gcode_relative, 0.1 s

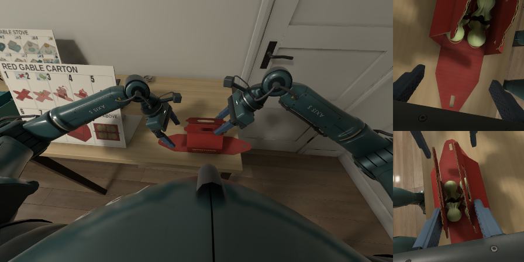R 419 -45 119, -1 58 -82, 100 1 0, 48. L 418 118 62, 2 -38 -93, -100 -1 -1, 102. Base. Head 5 50. Camera 106 6 459, 64 5 -77, 8 -100 0

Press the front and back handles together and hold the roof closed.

T1 G91 G1 X0.2 Y-0.1 Z-3.2 A0.0 B0.0 C0.0 S44.3
